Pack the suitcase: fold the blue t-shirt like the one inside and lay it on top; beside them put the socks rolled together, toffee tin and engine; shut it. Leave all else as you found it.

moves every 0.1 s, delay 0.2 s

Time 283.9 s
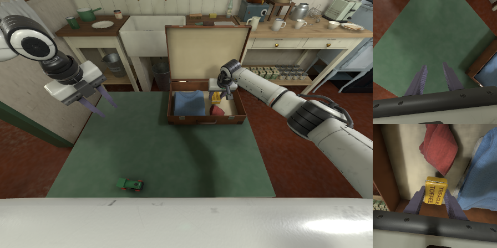C555 R543630389500591541400500501052e580562296 L424592331500598517565487575045e374515264 E500555

R500505500
R501505499
R501505499
R500505498
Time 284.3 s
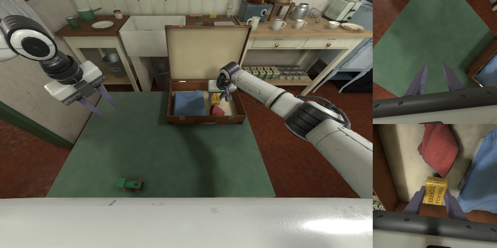C555 R543632389500591541400500501052e579563296 L424592331500598517565487575045e374515264 E500555

R500504497
R500503495
R500501495
R499500495
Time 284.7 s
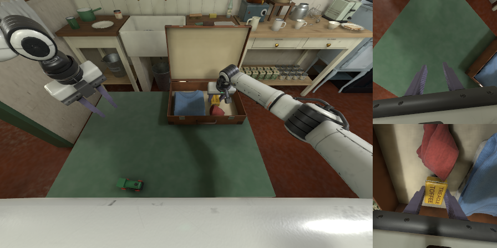C555 R543634388500591541400500501052e580564295 L425592331500598517565487575045e374515264 E500555

R500500494
R500500494
R501500494
R500500494
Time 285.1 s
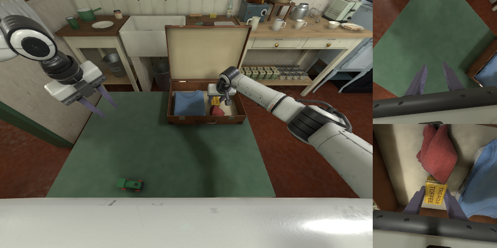C555 R543635385500591541400500501052e583565294 L425592331500598517565487575045e374515264 E500555

R500500494
R500500495
R500500495
R500499495
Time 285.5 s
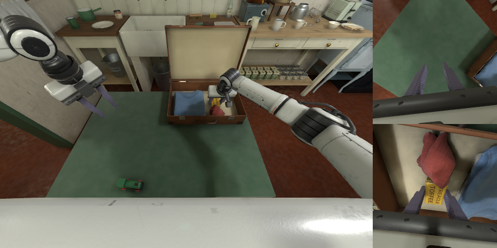C555 R543635383500591541400500501052e585566293 L424592331500598517565487575045e374515264 E500555

R500499496
hold
hold
hold
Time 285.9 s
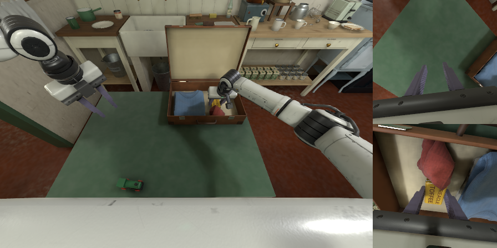C555 R543635381500591541400500501052e586566292 L424592331500598517565487575045e374515264 E500555

hold
R499500500
R499501500
R500502500
hold
R500501500
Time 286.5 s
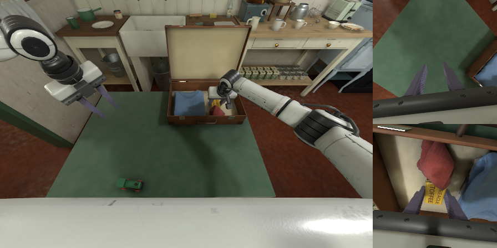C555 R543635381500591541400500501052e586566292 L424592331500598517565487575045e374515264 E500555

R500501500
R500502500500499499500
hold
R500501499500500500500
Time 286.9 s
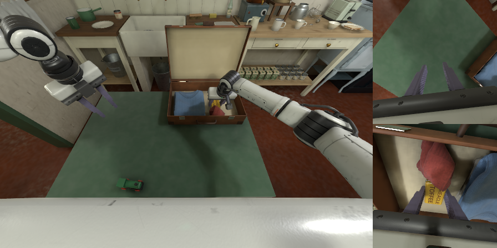C555 R543636381500591541400500501052e585566292 L424592331500598517565487575045e374515264 E500555

hold
hold
R500501500500500500514
hold
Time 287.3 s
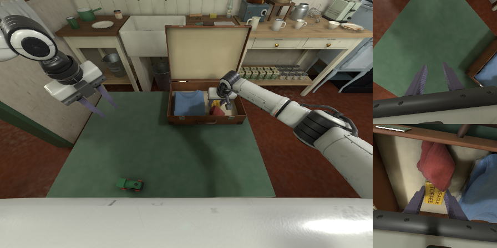C555 R543636381500591541400500500052e586567292 L425592331500598517565487575045e374515265 E500555

hold
hold
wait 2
R500498500
R500492500
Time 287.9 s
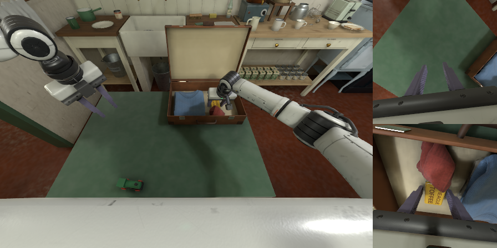C555 R543636381500591541400500500066e586567292 L424592331500598517565487575045e374515264 E500555

R500484500
R500479500
R500478500
R500478497
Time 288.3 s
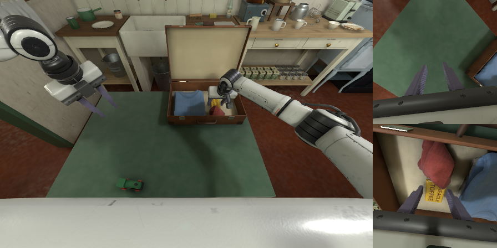C555 R543632381500591541400500500066e587564293 L424592331500598517565487575045e374515264 E500555

R500478494499501500500
R499477491
R498477488
R499478487
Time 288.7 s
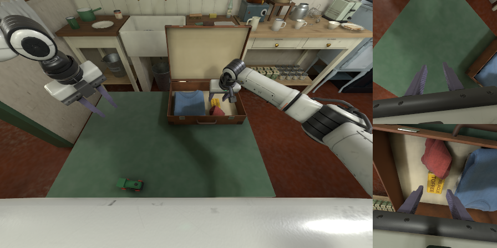C555 R543621379501591540400500501066e590561293 L424592331500598517565487575045e374515264 E500555

R499478487500499500500
R497482483500497500500
R496488478500495500500
R495492477500494500500
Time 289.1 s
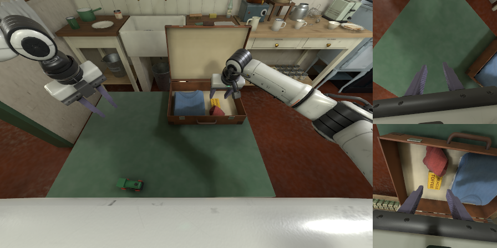C555 R542611372500591541400500499066e595558292 L425592331500598517565487575045e374515264 E500555

R495492478500494500500
R495492479500494500500
R496492480500495500500
R496493481500495500500
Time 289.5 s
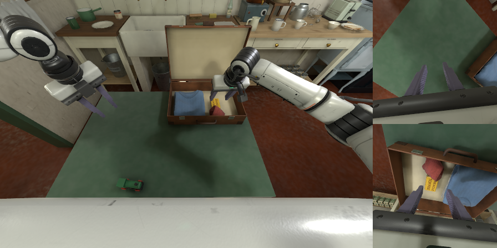C555 R540608363497591542400500491066e601558288 L424592331500598517565487575045e374515264 E500555

R497493482500495500500
R498496489
R499499496
hold
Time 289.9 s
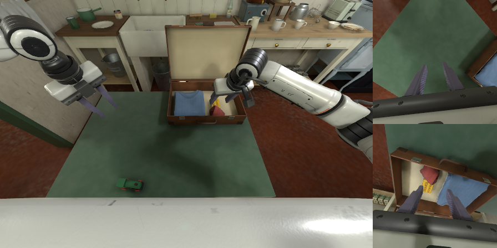C555 R539604355494591542401500484066e604558286 L424592331500598517565487575045e374515264 E500555

hold
R493499491500495501500
R486498481501491501500
R483498476501489500500
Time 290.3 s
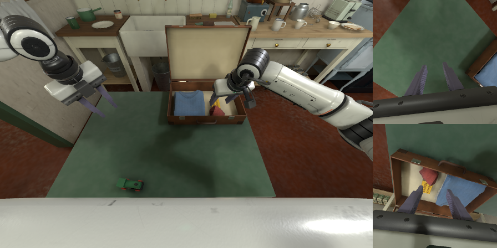C555 R538604354493591541401500483066e605558286 L424592331500598517565487575045e374515264 E500555

R483499476501489500500
R482499476500489501500
R482498476500489501497
R481498475501489501500
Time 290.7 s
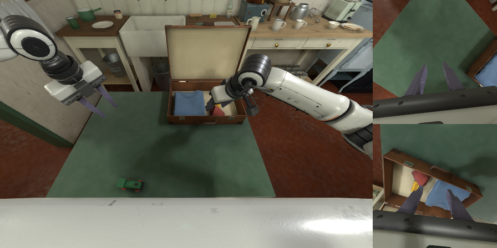C555 R531604344486590541406500467066e606559284 L425592331500598517565487575045e374515264 E500555

R480499473501489500500e501499500
R480499473500488500500
R480497473500487501500
R480498471501487501500
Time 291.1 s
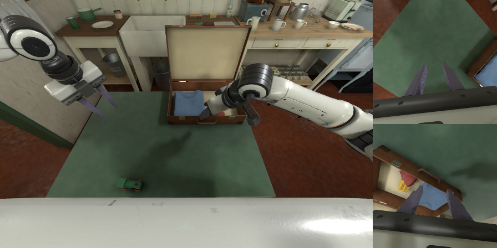C555 R522603333478589539413500451063e607559284 L424592331500598517565487575045e374515265 E500555

R479499470501487501500
R477499470500487501500
R476500470500487501500
R474503472501487501500
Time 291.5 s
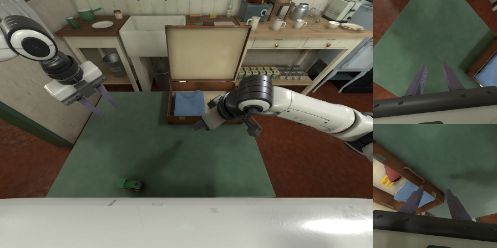C555 R513602320469588535424500435063e605560284 L424592331500598517565487575045e374515265 E500555

R471506473501488501500
R469507474500488501500
R469508474500488501500
R469508474500489501500
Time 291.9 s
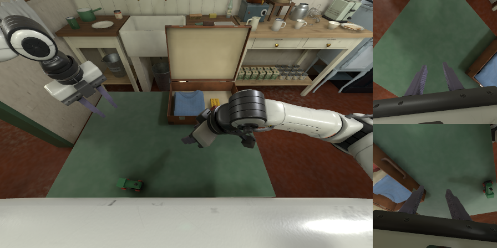C555 R501604307462588530438500422063e598564288 L424592331500598517565487575045e374515265 E500555

R470507474500489501500
R471507475500488501500
R471507475501488502500
R472507475501489502500
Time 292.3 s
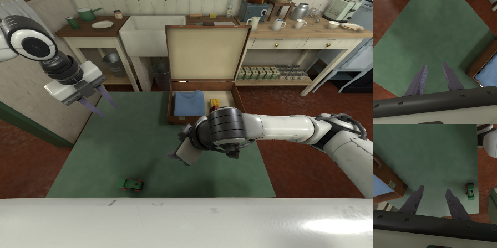C555 R487607296457587523453500412063e587568291 L425592331500598517565487575045e374515265 E500555

R473507476500490501500e477504505
R474506477500490501500
R474506478500490501500
R475510480500491501500 L500500500
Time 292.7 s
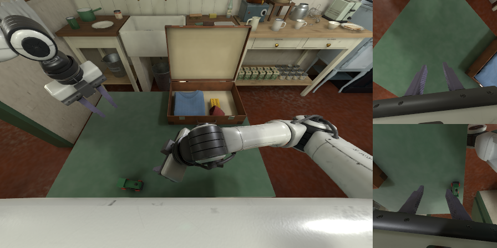C555 R473611284451586515470500405063e576571293 L425592331500598517565487575045e374515265 E500555

R476513483500493501500
R477514485500494501500
R477513485500494501500
R477513485500494501500
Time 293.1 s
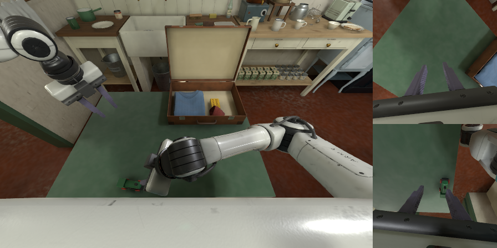C555 R463615277449586510480500402063e566575292 L424592331500598517565487575045e374515265 E500555

R479512487500495501500
R487508492500497501500
hold
hold
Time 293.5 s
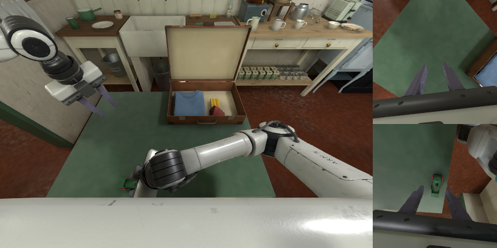C555 R454621271448585506488500401063e559577291 L424592331500598517565487575045e374515265 E500555

hold
R497505500
R494511501500500500497
R492513501
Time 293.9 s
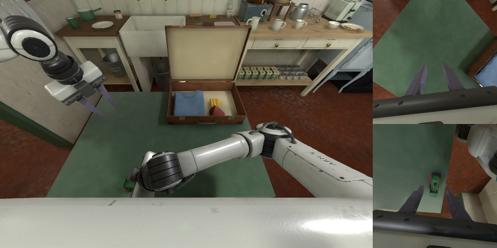C555 R454621271447585506488500401063e559578290 L424592331500598517565487575045e374515265 E500555

R491513501
R491515501
R491516501500501500497
R491515501
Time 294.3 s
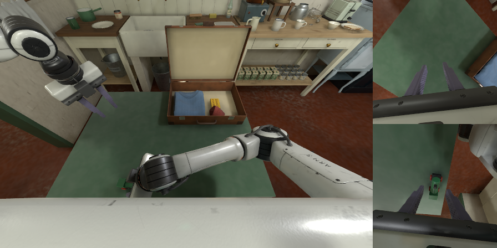C555 R450627271448585506489500401060e556580289 L424592331500598517565487575045e374515265 E500555

R492514501
R492513501
R493511501
R496506501
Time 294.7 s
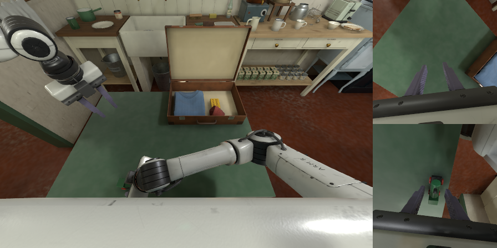C555 R446634272448585506488500401057e554582287 L424592331500598517565487575045e374515265 E500555

hold
R500500500
R500500500500500501496
hold
